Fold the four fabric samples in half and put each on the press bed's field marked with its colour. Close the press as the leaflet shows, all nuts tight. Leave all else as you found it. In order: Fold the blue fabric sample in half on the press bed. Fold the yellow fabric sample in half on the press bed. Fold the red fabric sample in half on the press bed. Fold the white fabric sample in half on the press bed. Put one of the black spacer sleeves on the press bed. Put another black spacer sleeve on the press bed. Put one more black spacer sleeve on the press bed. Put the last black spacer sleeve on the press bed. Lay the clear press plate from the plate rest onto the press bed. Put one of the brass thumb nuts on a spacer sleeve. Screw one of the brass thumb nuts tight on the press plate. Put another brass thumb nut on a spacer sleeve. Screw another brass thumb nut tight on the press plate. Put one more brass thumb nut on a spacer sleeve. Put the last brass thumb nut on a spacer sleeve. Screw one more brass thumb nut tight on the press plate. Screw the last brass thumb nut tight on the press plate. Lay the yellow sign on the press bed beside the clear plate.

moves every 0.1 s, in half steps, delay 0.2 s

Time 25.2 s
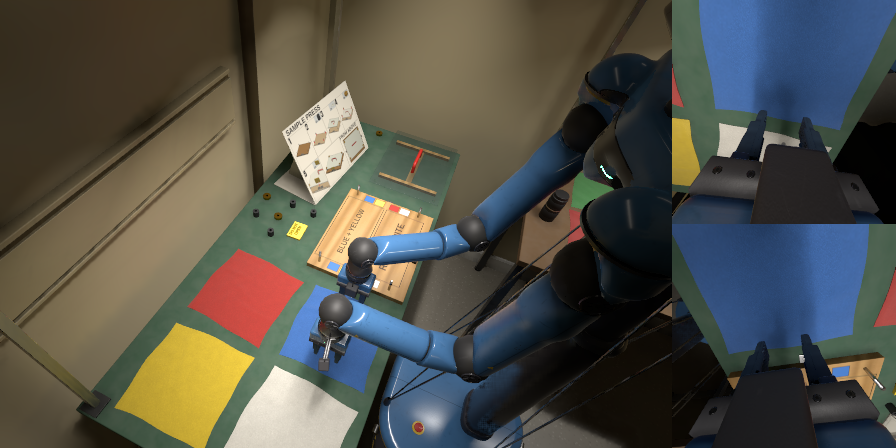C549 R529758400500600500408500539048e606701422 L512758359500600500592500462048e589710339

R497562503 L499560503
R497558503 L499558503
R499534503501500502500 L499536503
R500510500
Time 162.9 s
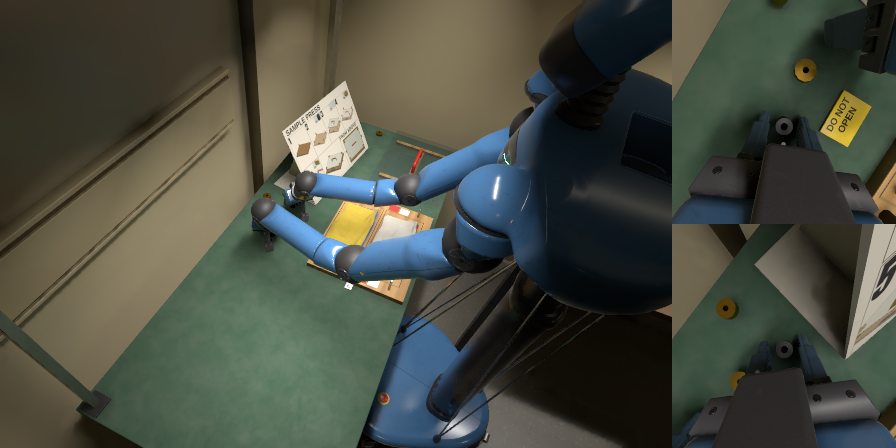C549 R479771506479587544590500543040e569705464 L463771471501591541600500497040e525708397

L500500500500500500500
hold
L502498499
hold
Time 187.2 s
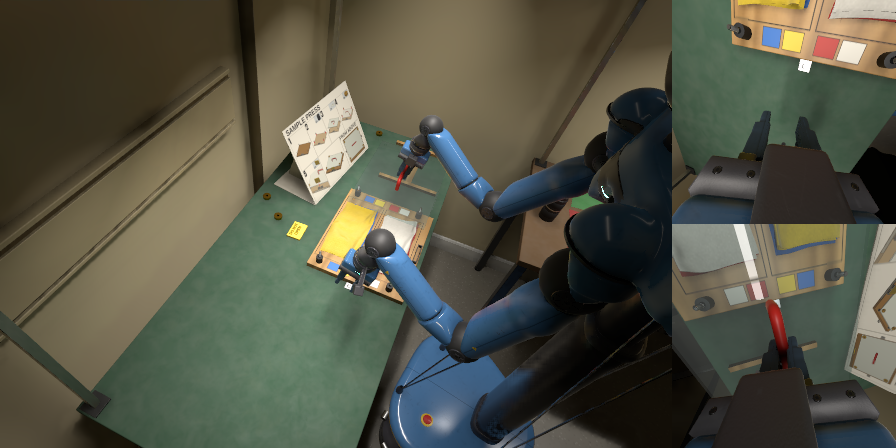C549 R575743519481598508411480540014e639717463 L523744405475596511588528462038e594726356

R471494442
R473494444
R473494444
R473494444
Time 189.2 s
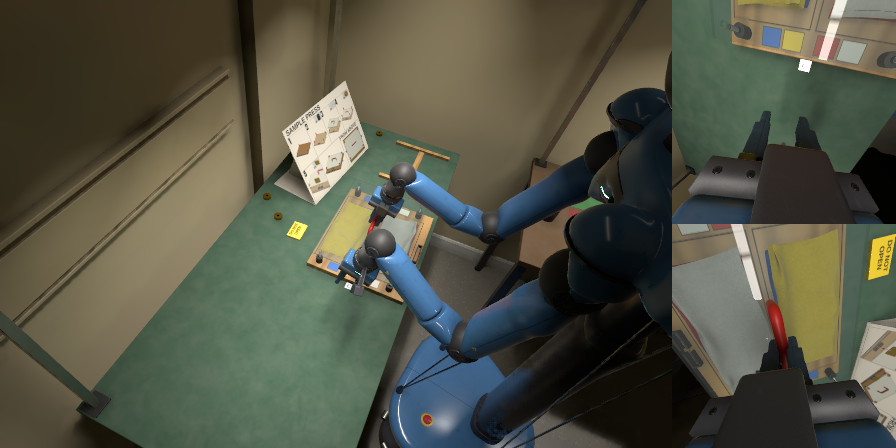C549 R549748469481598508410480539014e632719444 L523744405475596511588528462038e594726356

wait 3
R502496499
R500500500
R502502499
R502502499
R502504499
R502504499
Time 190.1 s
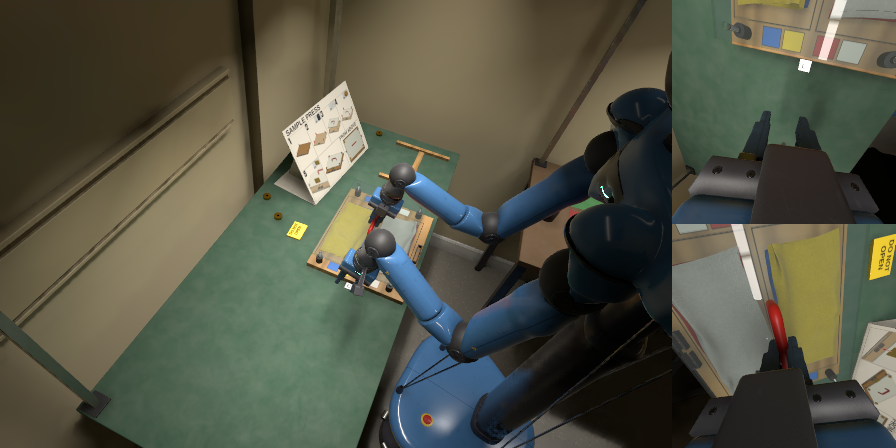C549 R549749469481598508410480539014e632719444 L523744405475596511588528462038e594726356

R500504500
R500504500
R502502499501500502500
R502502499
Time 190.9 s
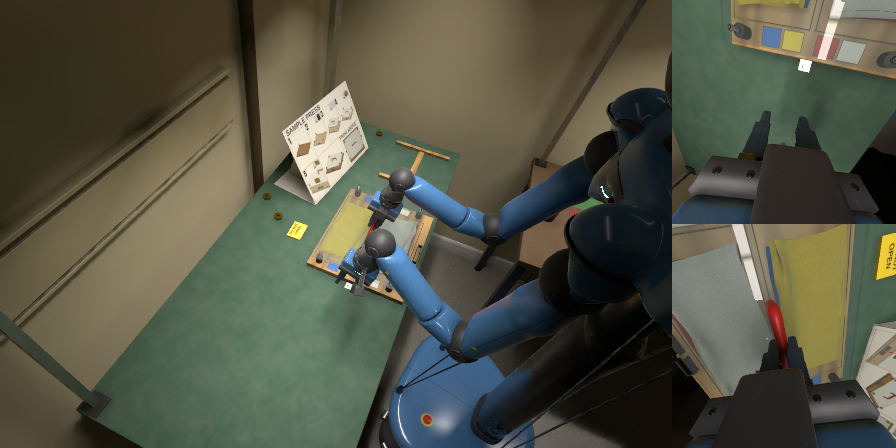C549 R549754469481598508410479539014e634720444 L523744405475596511588528462038e594726356

R502506499
R502508499
R500496500
hold
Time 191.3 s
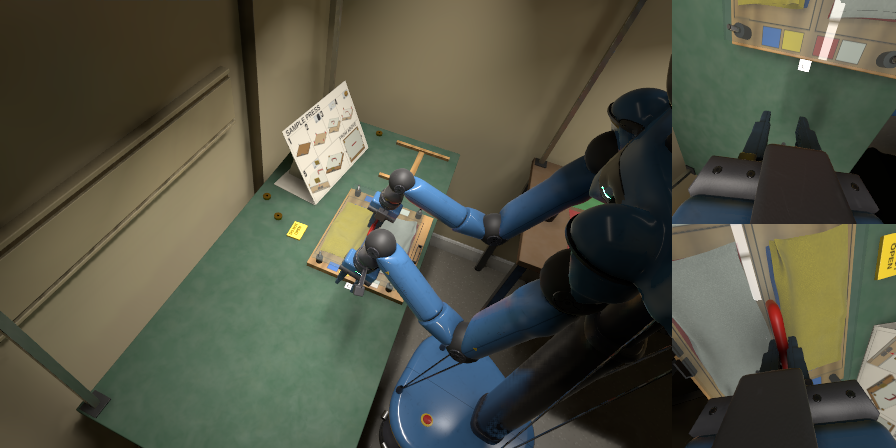C549 R549754469480598508411479539014e634720444 L523744405474596511588528462038e594726356

hold
hold
hold
hold
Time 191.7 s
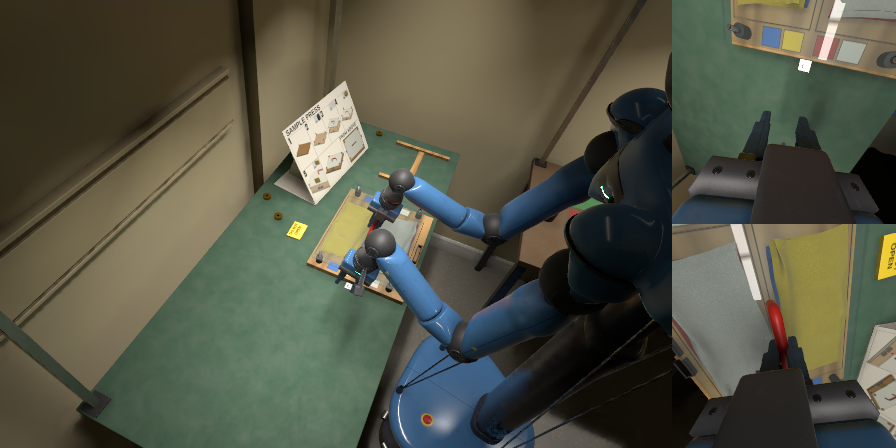C549 R549754469481598508410479539014e634720444 L523744405475596511588528462038e594726356

R502496499
hold
R504496499
hold
R503498498
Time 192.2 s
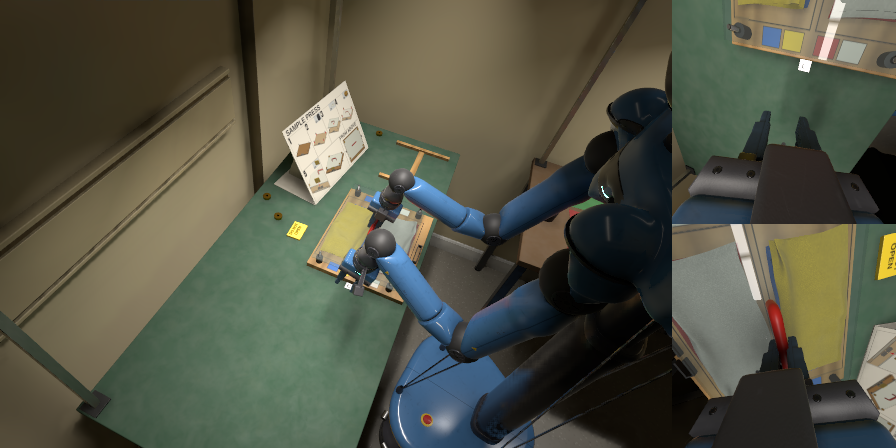C549 R549754469481598508410479539014e634720444 L523744405475596511588528462038e594726356

R502498499500500500500
R502500499
R502500499
R502500499
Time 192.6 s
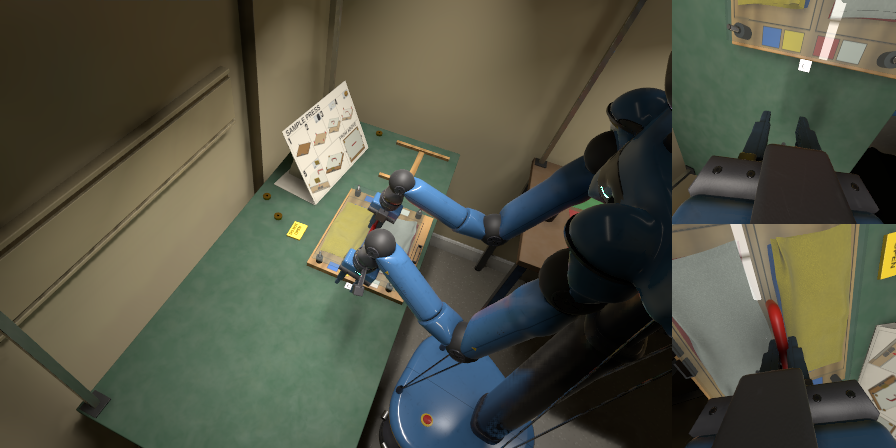C549 R550755469481598508410480539014e634720443 L523744405475596511588528462038e594726356

R502500499
hold
hold
hold
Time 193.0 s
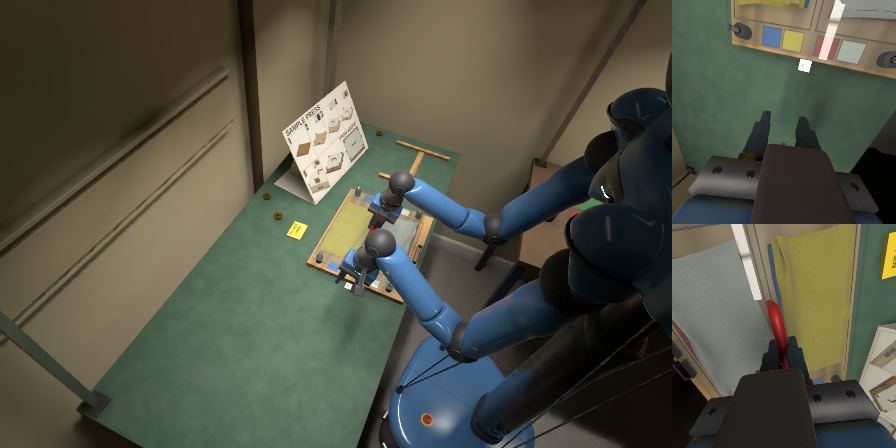C549 R550755469481598508410479539014e634720443 L523744405475596511588528462038e594726356

hold
R502494499
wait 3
R502494499
hold
hold
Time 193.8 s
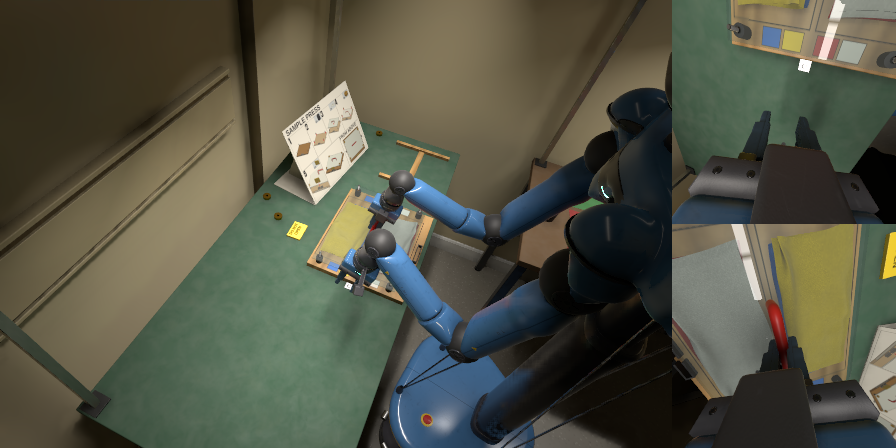C549 R550755469481598508410479539014e635721443 L523744405475596511588528462038e594726356

hold
R500498500500500500532 L502498499500500500508
hold
R502498499
L500500500
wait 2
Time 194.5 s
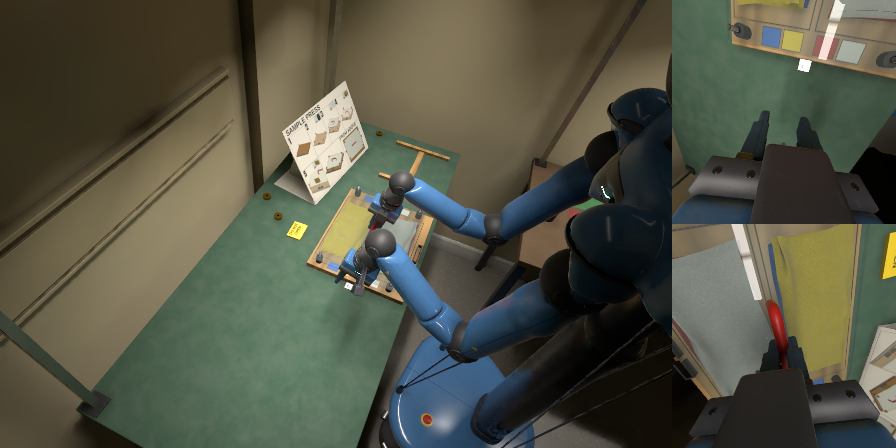C549 R550755469481598508410479539026e635720443 L523744405475596511588528462046e594726356

hold
hold
hold
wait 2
R503486498 L494498506502496499500
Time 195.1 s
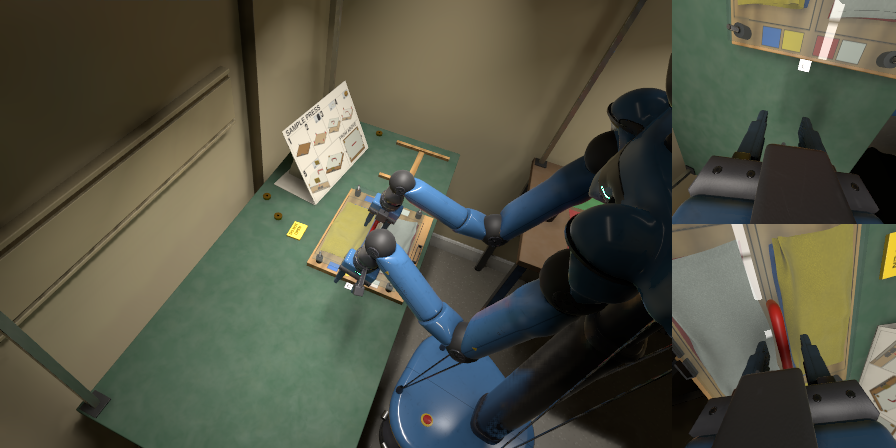C549 R550755469481598508410479539046e635721443 L523744405475596511588528462046e594726356

R507472496 L488494515503494498500
R508456497500504500500 L480492525505490497500
R507448503500510500500 L475490531507486496500
R504456521498520501500 L475488531507484496500
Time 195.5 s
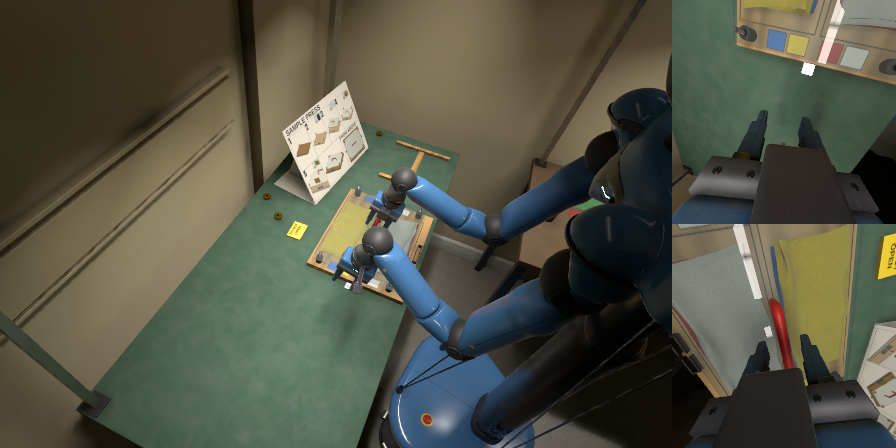C549 R551749468481598508411479540046e634720443 L521743408476596512590527467046e591725358

R500470540496530501500 L478488529505486497500
R498480562494534502500 L480488525505488497500
R497484576497536502500 L480488525504488495500
R499484582497536502500 L482488524504488495500
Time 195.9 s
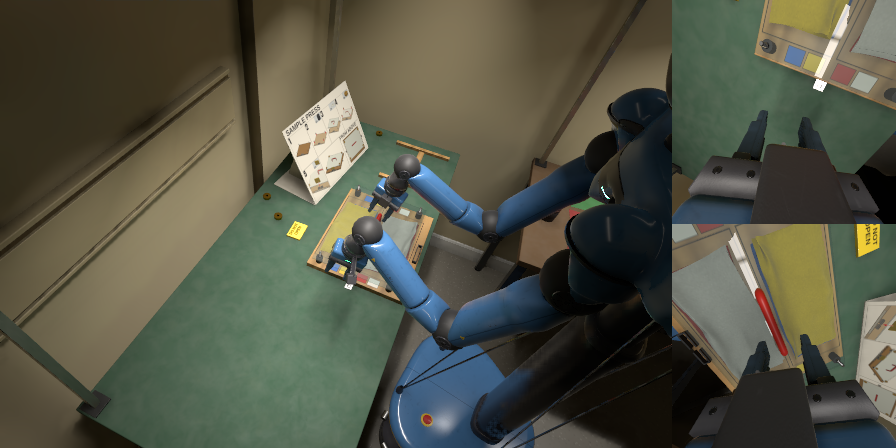C549 R551742477482598509421480558046e630718447 L515741414477596514594525478046e585722363

R502484583497534502500 L482488524505488497500
R506484578497534502500 L480486525505488497500
R507480572498536504500 L480484528505486497500
R510478570498536504500 L480480528505486497500
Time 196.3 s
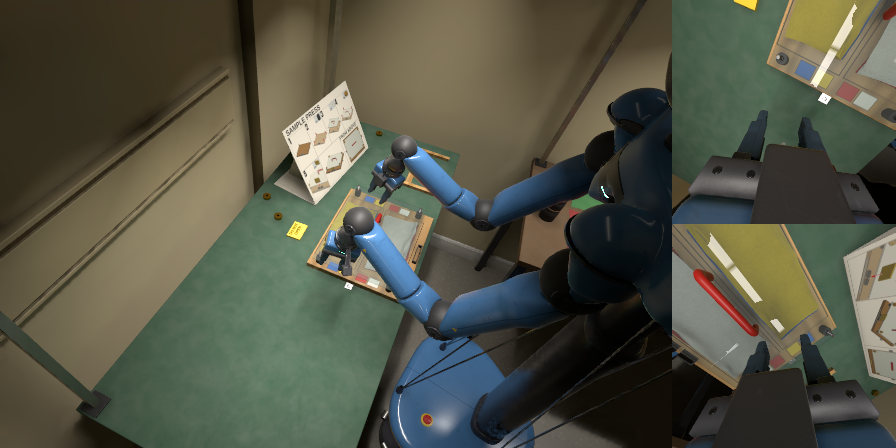C549 R552738497483598512443481580046e626714455 L511738421480597515597522489046e579719368

R513478571498534504500 L478480529506486494500
R515478569496534505500 L479478530506486494500
R518480567495536503500 L479478530506484494500
R522478567497536502500 L481476529506484494500
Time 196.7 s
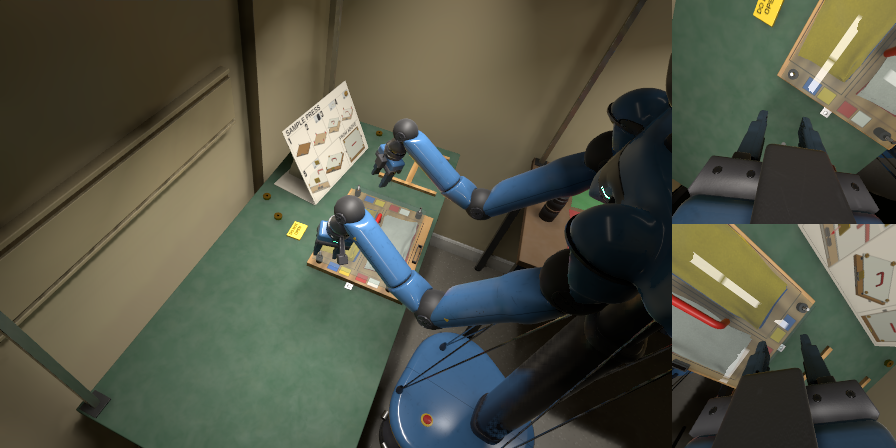C549 R555734512483598513467482593046e625711463 L506734427482597516598518501046e573715373

R526476564498534504500 L480476528505486497500
R529476565498534504500 L483474528505486497500
R531476566498536504500 L483474528506486494500
R534474566498536504500 L483472528504486492500
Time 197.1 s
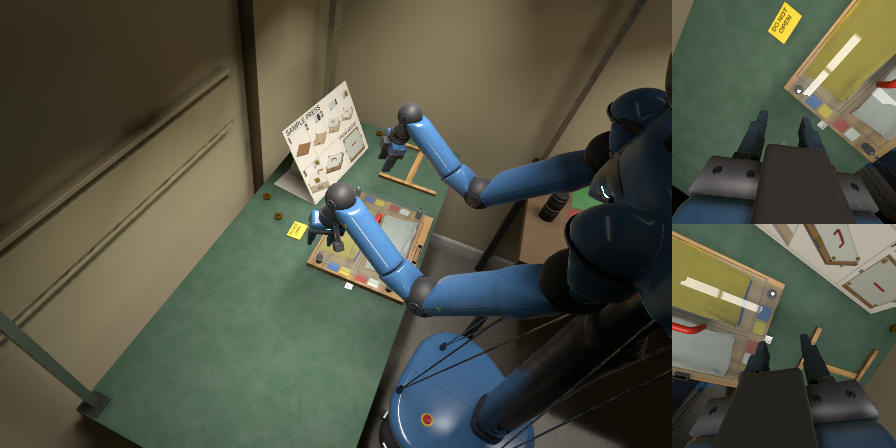C549 R561729527485598515494484599046e624707471 L502728434484597518598514513046e567709378

R536474565498534504500 L482472527504484495500
R535476563498534504500 L483470525504484495500
R535474563498534504500 L485470524506486494500
R537474564498536504500 L485470524506486494500
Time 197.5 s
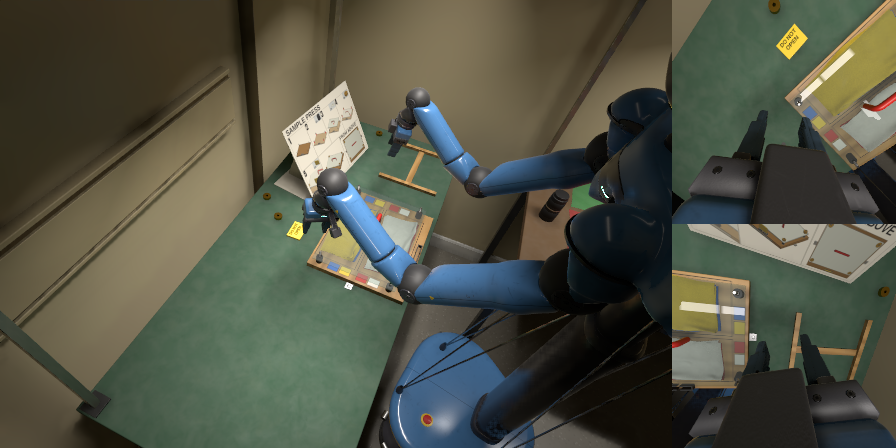C549 R568723541486598517521486597046e625703479 L498722440486597519596509525046e561703383

R539474563498536504500 L487472523504486495500
R544474562498534504500 L488472522504486495500
R547472560498534504500 L489474519504488495500
R550472558498536504500 L490472518502488496500
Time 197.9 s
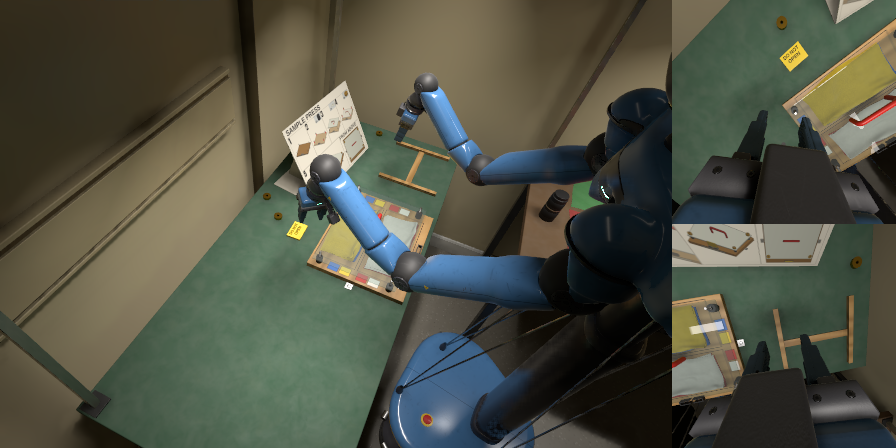C549 R577718556488598518547489588046e627697487 L495716445488597521593503535046e557697387

R552472554498534504500 L492474517502488496500
R548474547499530506500 L494476516504490495500
R543478539499526503500 L494480513502492496500
R533484528499520503500 L496486508501492497500
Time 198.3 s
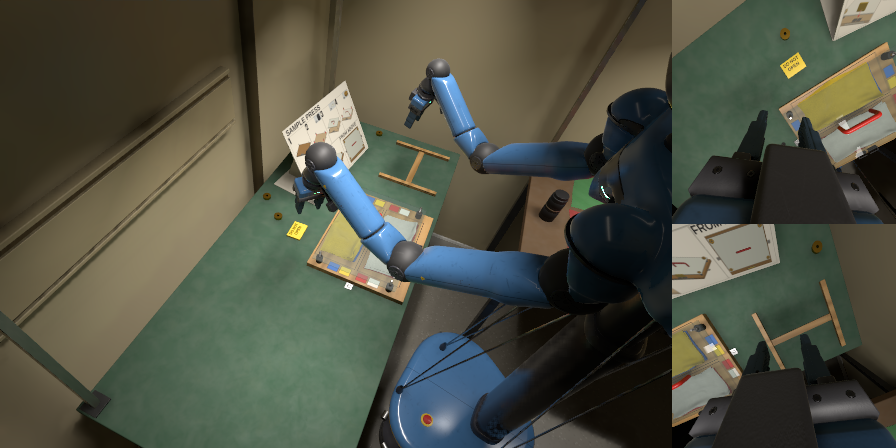C549 R587712566489597519566493575046e631692495 L493711449490597522591500542046e554691390

R523488521499514503500 L496488505502494499500
R512492511500508500500 L499494503502498499500
L500498500
hold
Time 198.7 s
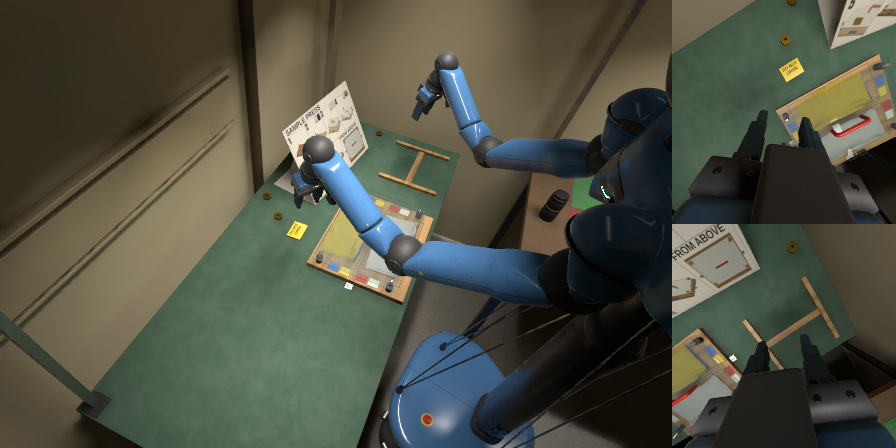C549 R593710571490597520574494567046e633690498 L492709450491597522589498546046e552689392

hold
R502500499
hold
R500502500 L500502500
R500510500e500510500 L500510500e500510500
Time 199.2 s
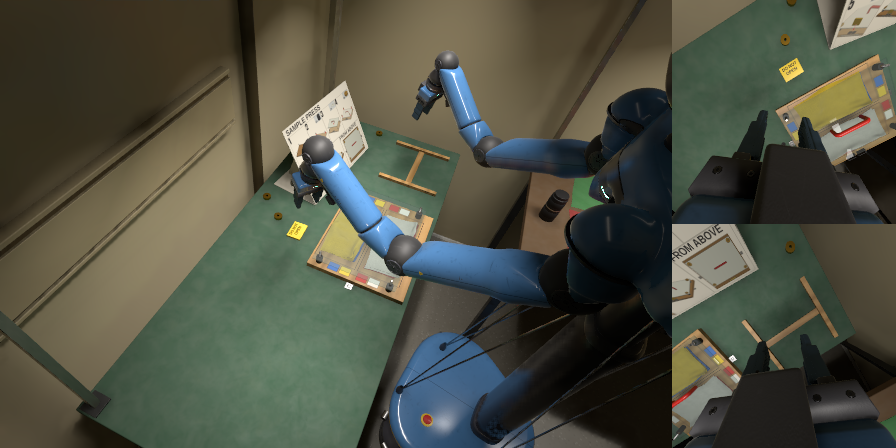C549 R593710571490597520574494567046e633690498 L492709450491597522589498546046e552689391

R500522500e500524500 L500522500e500524500
R500534500e500536500 L500534500e500536500
R500544500e502542499 L500544500e500542500
R500550500e502546496 L500550500e502546499
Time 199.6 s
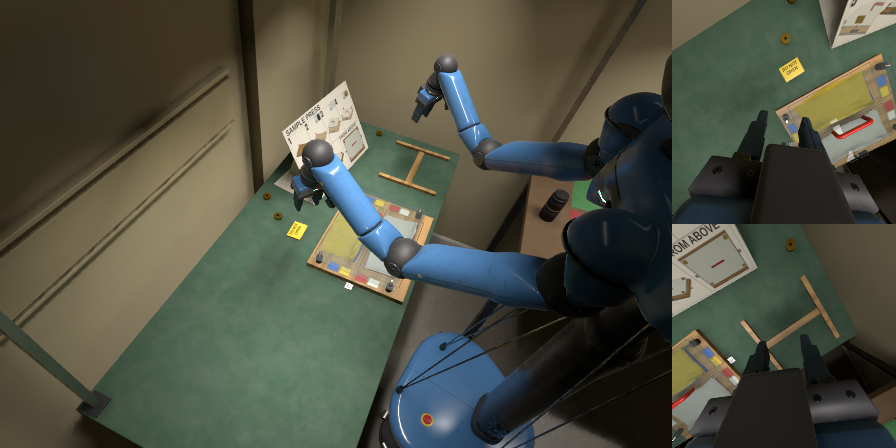C549 R593715571490597520574494567046e633695498 L492714450491597522589498546046e552694391

R500548500e502544499 L500548500e502544499
R502542499e500542500 L502542499e500542500
R502538499e500542500 L502538499e500540500
R500538500e500540500 L502538499e500540500
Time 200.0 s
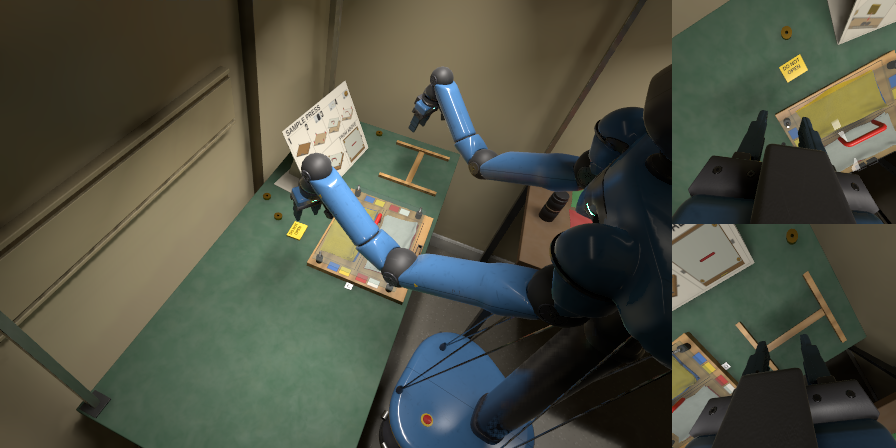C549 R593726571490598520574494567046e633705497 L492725450491597522589498546046e553703391

R500538500e500540500 L500540500e500540500
R500538500e500540500 L500540500e500540500
R500538500e500540500 L500538500e500540500
R500538500e500540500 L500538500e500540500
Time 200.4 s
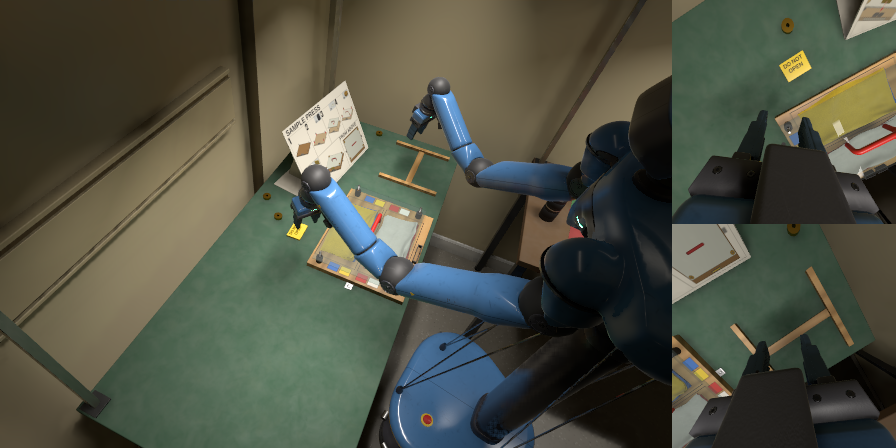C549 R593735571490597520574494567046e633714497 L492734450491597522589498546046e553712391

R502538499e500540500 L502538499e500540500
R502538499e500540500 L502538499e500540500
R500538500e500540500 L500538500e500540500
R500532500e498538501 L500532500e498536501
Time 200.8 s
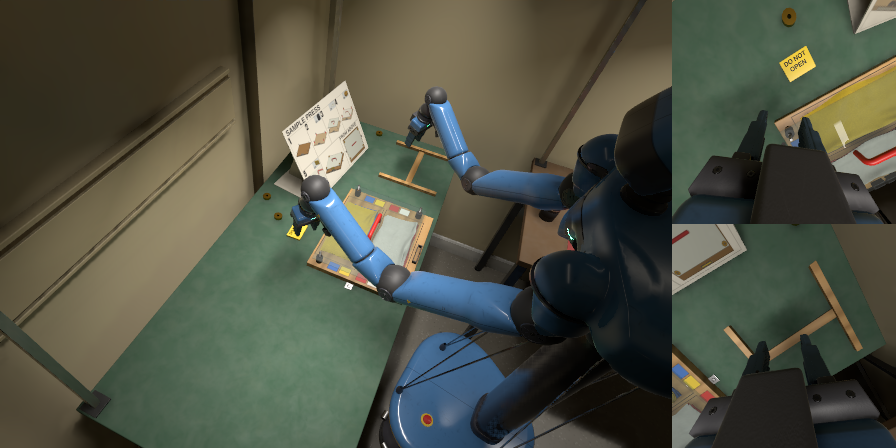C549 R593743571490597520574494567046e633723497 L492743450491597522589498546046e553721391

R500522500e498530504 L499520498e497528502
L499508498
hold
hold
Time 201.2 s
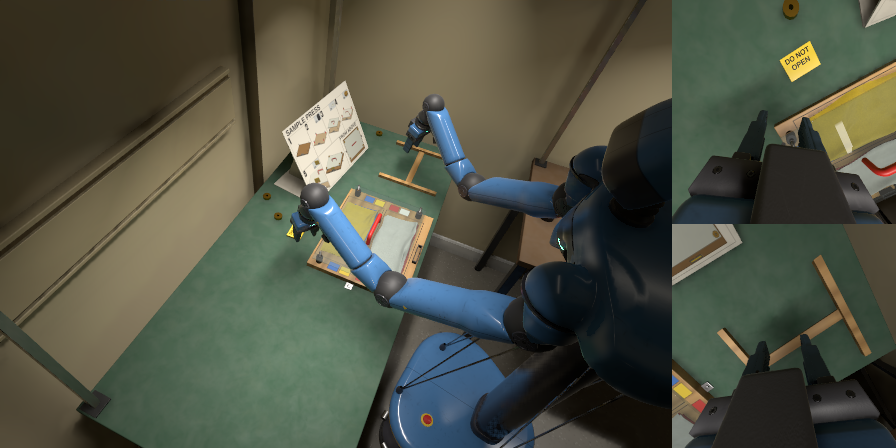C549 R593748571490597520574494567046e633729498 L492748450491597522589498546046e552728392

hold
hold
hold
B502500500
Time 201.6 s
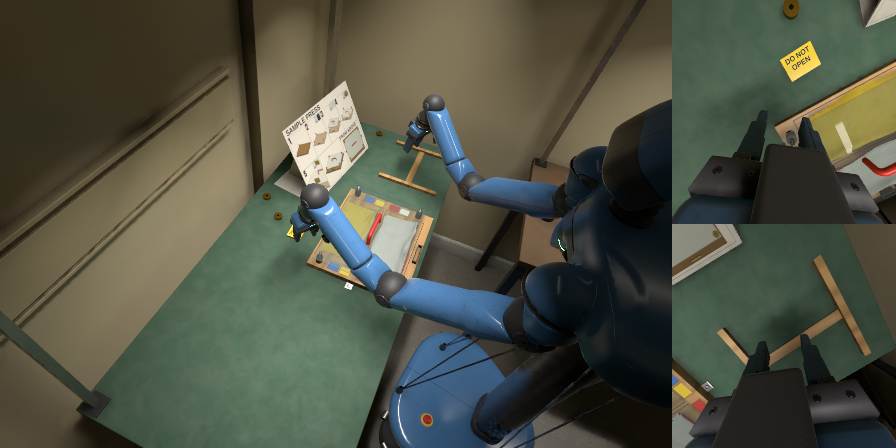C549 R593748571490597520574494567046e633729498 L492748450491597522589498546046e552727391

B505499499
L500500500 B509499497
B512498496
B516498496
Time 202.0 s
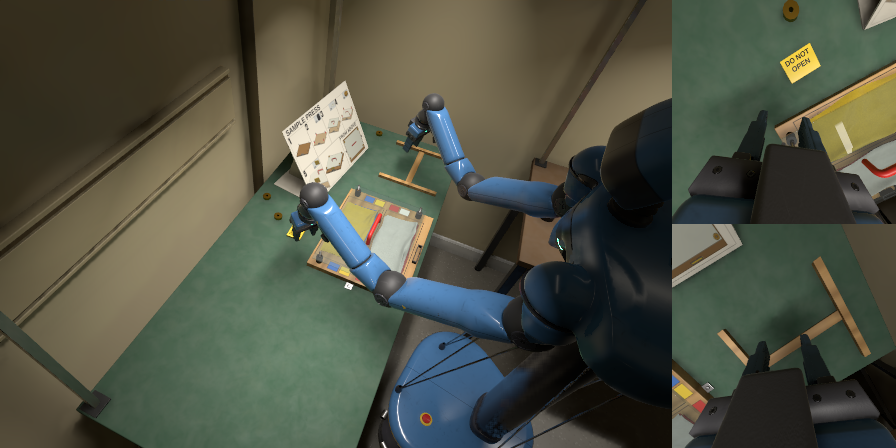C549 R592748572490597520574494567046e632729499 L491747452491597523589498545046e551727393

B519497496
B522497494
B524497493
B527497493
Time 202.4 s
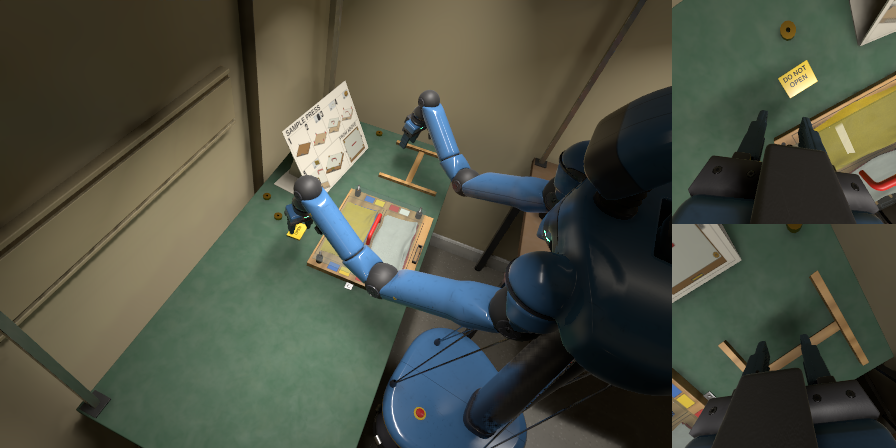C549 R588748580491597520576494565046e628729505 L485747461491597523590498544046e545727400

B529496493
B530496492
B531496492
B532495492
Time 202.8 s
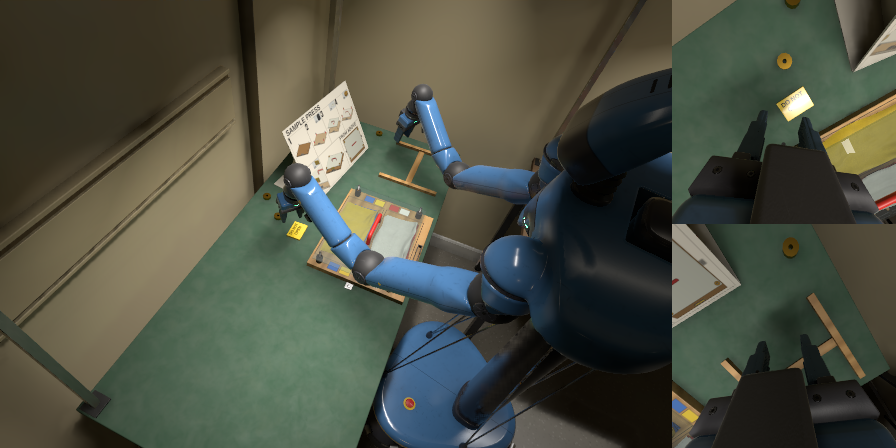C549 R584748589491597520577494564046e621729514 L478748472492597523591498542046e536727411

B532495492
B532496491
B531496492
B530496492
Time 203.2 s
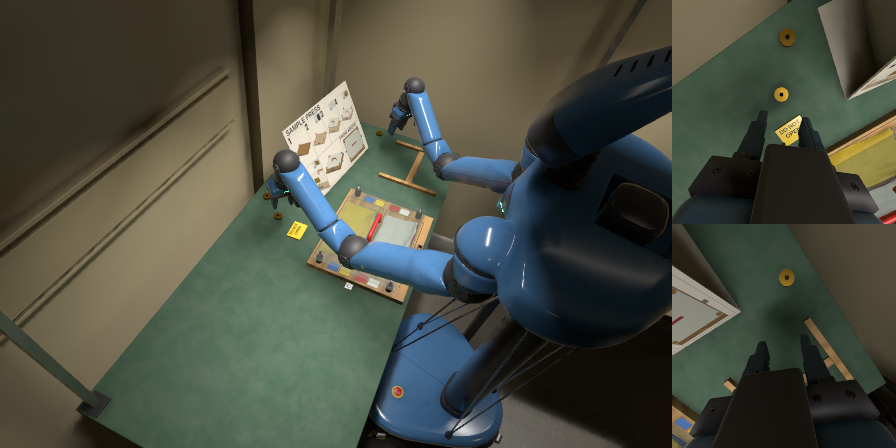C549 R578749600492597521578494562046e614729525 L470748487492597523592498540046e526727424

B528496493
B526496493
B523497494
B520497494
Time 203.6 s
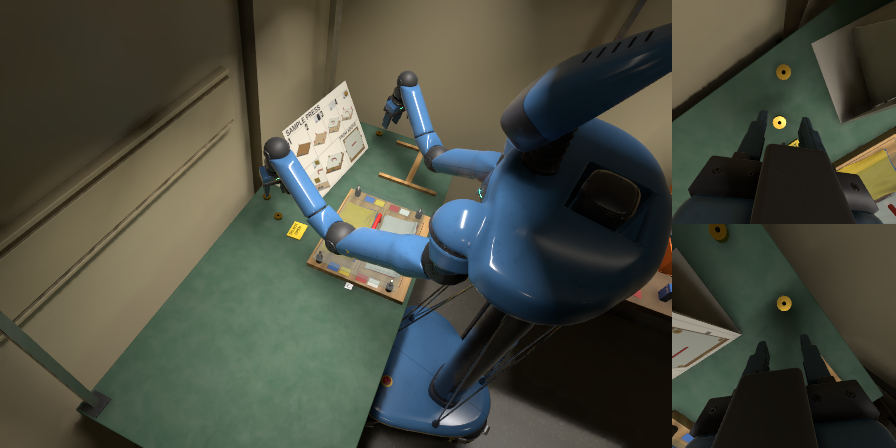C549 R574749611492598521580494560046e608729534 L463748499493597523593498538046e518727435

R500498497 B517498495
B514498497
B511499498
B507499498
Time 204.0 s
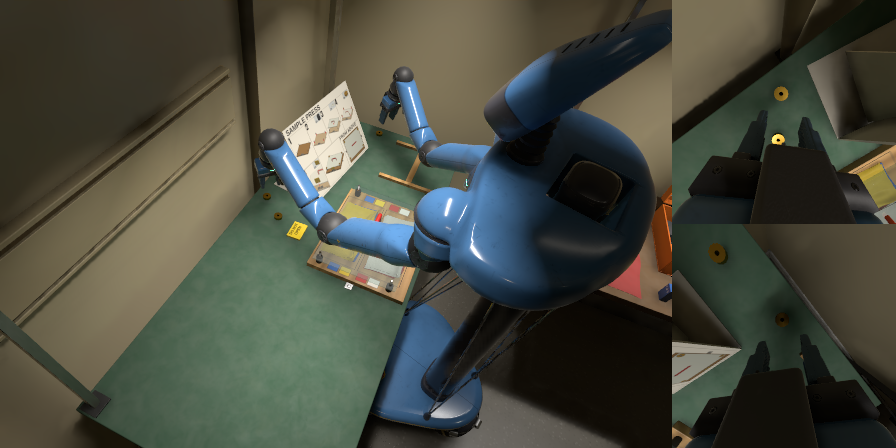C549 R571749617492598521581494559046e604729540 L459748507493597523593498536046e512727443

B504500499
hold
hold
hold
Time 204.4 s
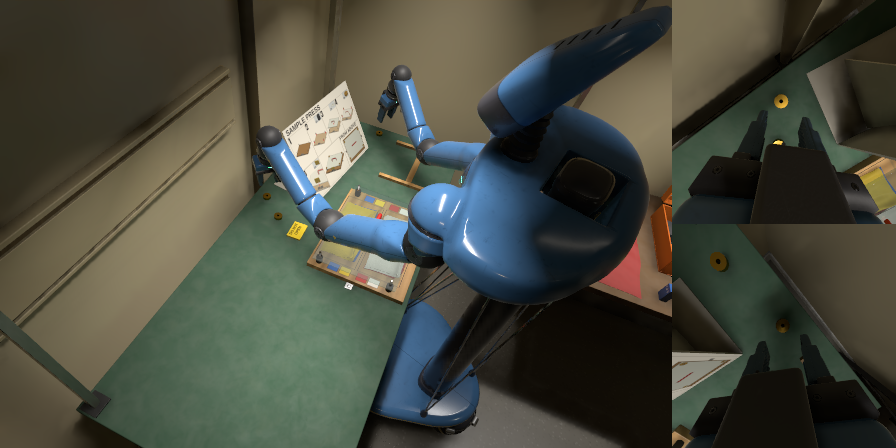C549 R570749619493598521581494558046e603729541 L457748509493597523593498536046e511727445

hold
R498506504497502500500 L498506504497502500500
R498514507493504498500 L496516508493504498500
R495520509490508498500 L493524511487506497500
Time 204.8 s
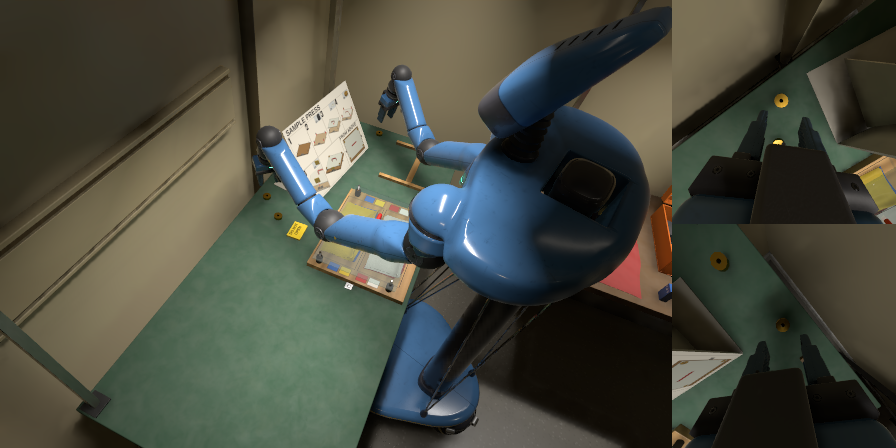C549 R570749619493598520581494558046e603728542 L457748509493597523594498535046e511727445

R495526512487510497500 L493530511485506497500
R495534512486510496500 L493534514485508497500
R496536511485512494500 L495538512483510496500
R497538505483512496500 L495540507482510497500
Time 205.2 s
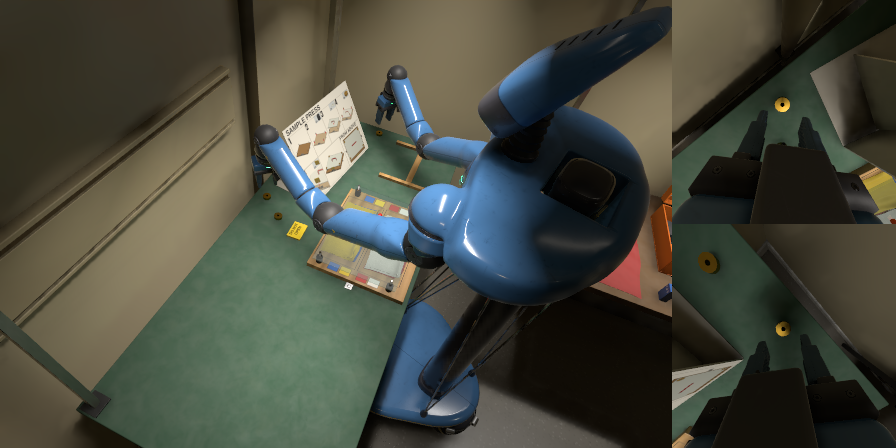C549 R569755621496599511585497553046e601723545 L456755512497599512595499531046e509721449

R497540503483512496500 L497542503482508497500
R500542500490508498500 L500542500489506499500
R500540500 L500540500
R502536499 L502538499500500500500
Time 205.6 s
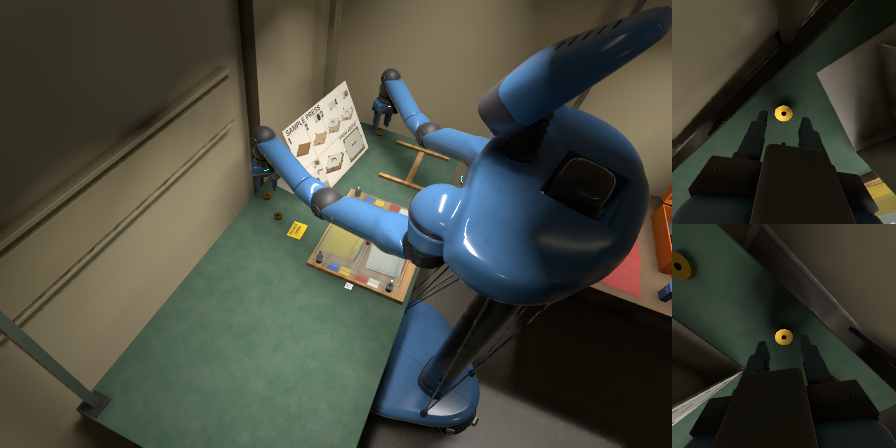C549 R569766622500600500589500546046e600715549 L455766513500600500597500524046e508712453

R499530498500500500500 L500530500
R500524500 L500524500
R500516500 L500516500
hold
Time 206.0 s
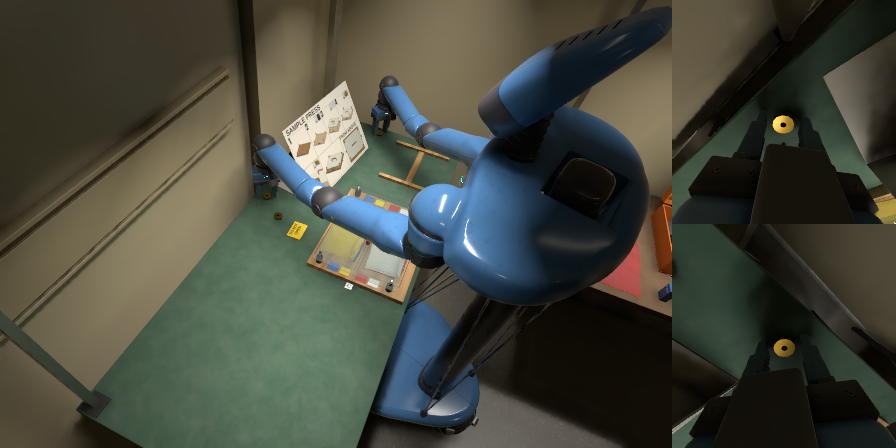C549 R569772622500600500589500546046e600716549 L455772513500600500597500524046e508712453

hold
hold
R502500499
hold
L500500497
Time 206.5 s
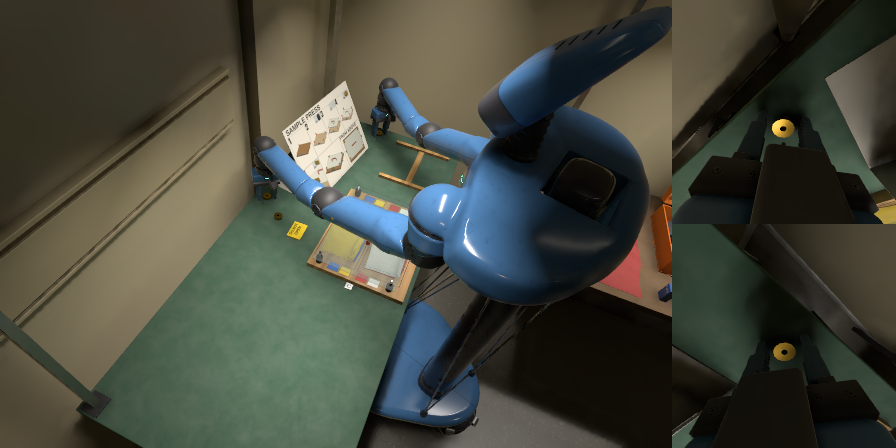C549 R569773622500600500589500546046e600716549 L455773513500600500597500525046e508713453

R500500497
hold
hold
hold
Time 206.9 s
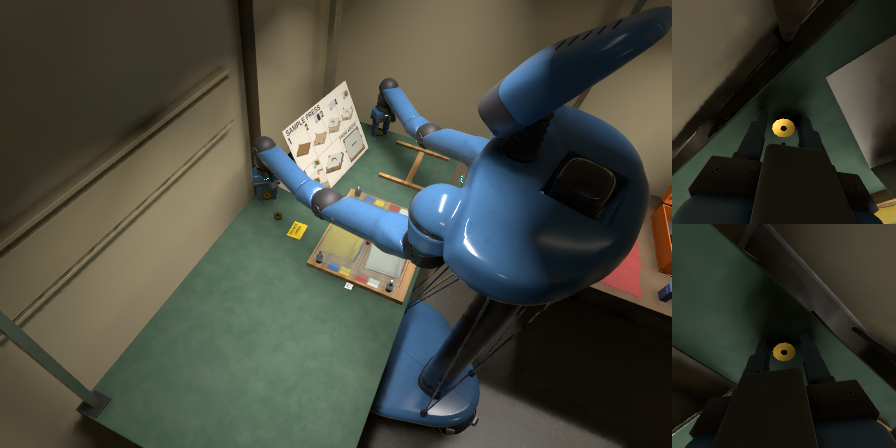C549 R569773622500600500589500546046e600717548 L455773513500600500597500525046e508713453

hold
hold
R501500502
hold
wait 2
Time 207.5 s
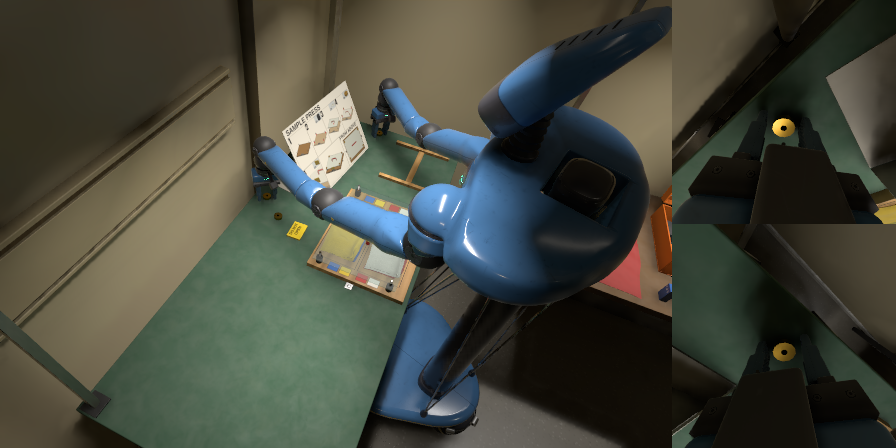C549 R569773622500600500589500546046e600716549 L455773513500600500597500525046e508713453

R500498500500500500460 L502500499500500500460
R500498500500500500460 L502500499500500500460
R500500500500500500460 L500500500500500500460
R500500500500500500461
L500498500500500500461
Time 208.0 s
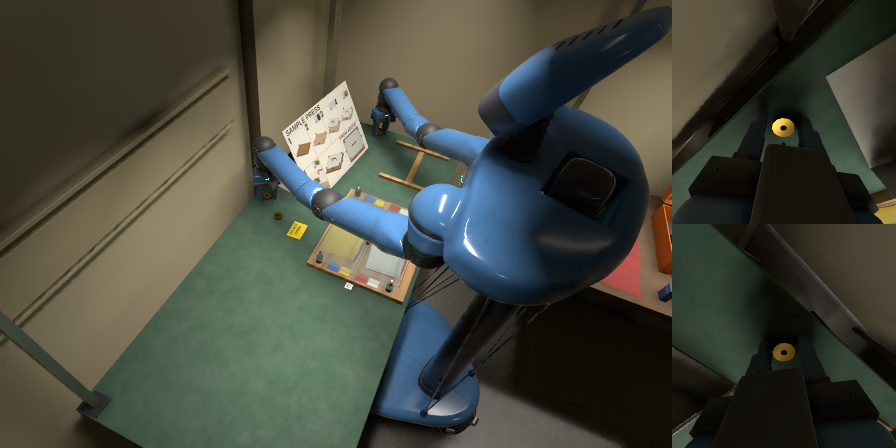C549 R569773622500600500589500546030e600716549 L455773513500600500597500525032e508713453

hold
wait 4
R502478499 L500478500
R502456499 L500456500
R500446500 L502446499
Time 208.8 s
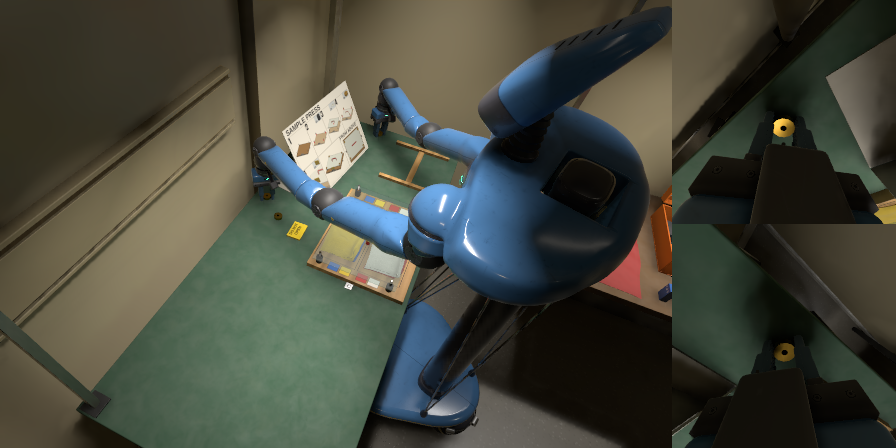C549 R569771622500600500589500546029e600716549 L455771513500600500597500525029e508713453

R499450498 L500450497
R500470497 L500470497
R500490500 L500490500
hold
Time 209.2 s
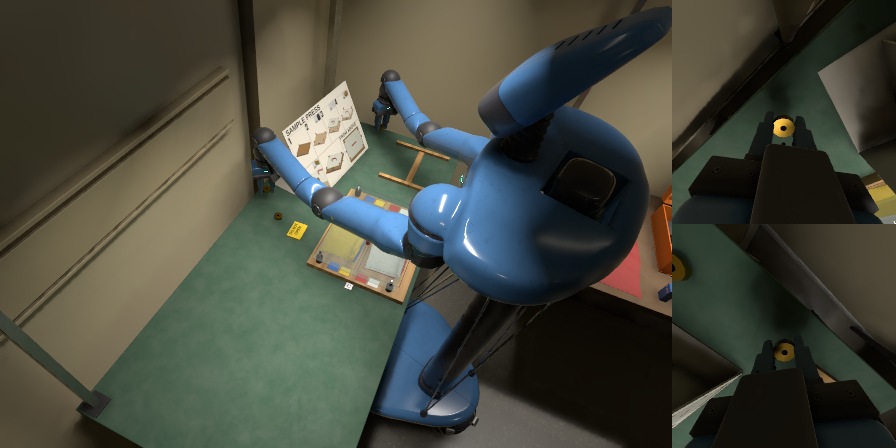C549 R569762622500600500589500546029e600715549 L455761512500600500597500525029e508712453

hold
R502498499 B499500500
B491501500
B476503500
